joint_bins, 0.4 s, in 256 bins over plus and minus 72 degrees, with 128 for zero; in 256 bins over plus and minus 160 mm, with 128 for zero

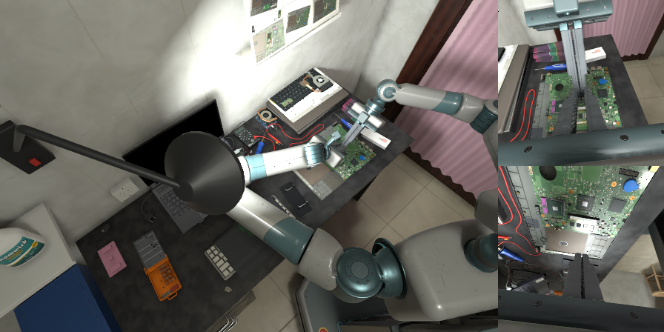R joints 77 27 -83 89 114 -71 -63, 571 20 123, -31 56 -77, -88 -48 0, 1. L joints 86 47 -104 128 48 -34 40, 560 39 138, 37 -67 -64, -87 -49 1, 13. Torso joints 640. Base. Camera 24 460 1131, 47 -4 -88, -19 -98 -5

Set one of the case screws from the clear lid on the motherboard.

119 129 135 121 138 127 115 8 128 128 128 128 128 128 128 27 128 128 128 128
